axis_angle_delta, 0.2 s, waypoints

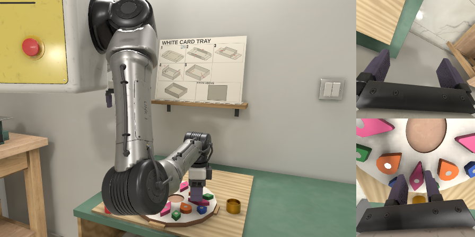R 173 -399 908, 0 0 -100, 100 2 0, 35. L 442 -76 1166, 0 0 -100, 0 100 0, 94. Base. Camera -552 -378 1290, 98 6 -18, 6 -100 1

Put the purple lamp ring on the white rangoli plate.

right position: 0.8 2.5 1.3; rotation: 0.00 -0.01 1.00 7.2; gripper: 7.2
left position: 0.0 0.0 0.0
base: 0.0 0.0 0.0
